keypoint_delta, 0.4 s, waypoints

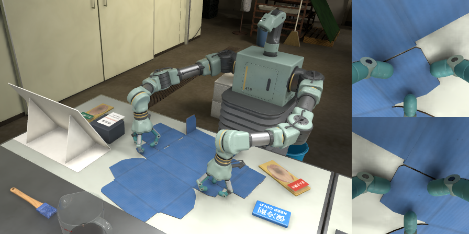R -107 797 1118, 11 99 -10, 73 -15 -66, 49, tips 0 -35 133, 27 16 133, -27 16 132. L 171 797 867, -12 99 10, 74 16 -66, 49, tips 0 35 133, 27 -16 133, -27 -16 133. Base. Camera 803, 2 49 87, 100 -4 0

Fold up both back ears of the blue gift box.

R481481526549496437536460452t500506499i500500500m500500500 L529481484433496543449461531t500494500i500500500m500500500
